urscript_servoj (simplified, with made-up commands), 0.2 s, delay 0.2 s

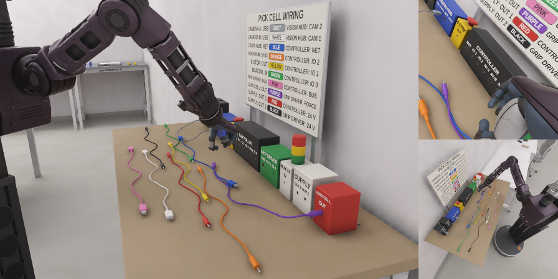R joints 6 123 -60 107 36 4 89, 320 -526 91, 3 8 -100, 94 -34 0, 11, tips 15 23 90, 15 56 92, 5 37 62, -8 33 56, -18 33 50. Torso joints 660. Base. Camera -502 -972 417, 82 48 -30, 50 -87 -2
servoj([0.1023, 2.1437, -1.0467, 1.8610, 0.6334, 0.0695, 1.5492])
rq_move(220)
set_thumb([0.015, 0.023, 0.090])
set_index([0.015, 0.056, 0.092])
set_middle([0.005, 0.037, 0.062])
set_ring([-0.008, 0.033, 0.056])
set_little([-0.018, 0.033, 0.050])
set_torso([0.660])
set_base([0.000, 0.000, 0.0000])

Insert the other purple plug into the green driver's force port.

servoj([0.5490, 1.9369, -1.2140, 2.0050, 0.6402, -0.4142, 1.8607])
set_ring([-0.008, 0.033, 0.055])
set_little([-0.018, 0.032, 0.050])
